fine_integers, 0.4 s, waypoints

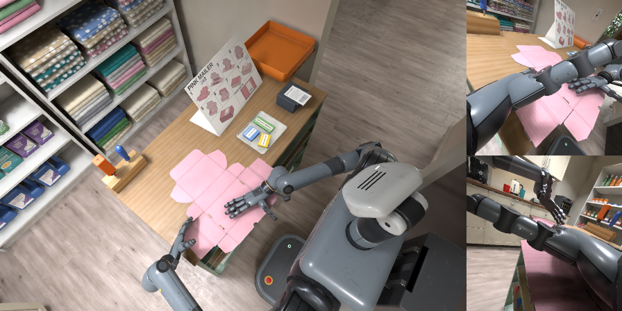R 369 -10 822, -6 49 -87, 58 72 37, 96, tips 124 1 32, 33 142 97, 6 153 101, -22 149 90. L 452 210 898, -53 -62 -58, -82 55 16, 96, tips 124 -1 32, 33 -143 96, 6 -153 101, -22 -148 92. Base. Camera 181 250 1970, 32 -35 -88, -80 -59 -6
36912,-1048,82241,-8534,-27213,-6861,9600,12399,143,3171,3327,14232,9676,560,15265,10139,-2247,14914,8992,45192,21020,89797,11244,-19112,3728,9600,12392,-122,3206,3332,-14257,9601,560,-15263,10142,-2235,-14831,9177,0,0,0

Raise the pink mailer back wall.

36866,-997,82289,-8536,-27218,-6836,9600,12387,59,3117,3364,14238,9666,560,15332,10076,-2173,14273,9883,43832,21092,89447,11672,-18606,3704,9600,12412,-69,3200,3363,-14312,9551,560,-15250,10157,-2121,-13817,10393,-10,0,6
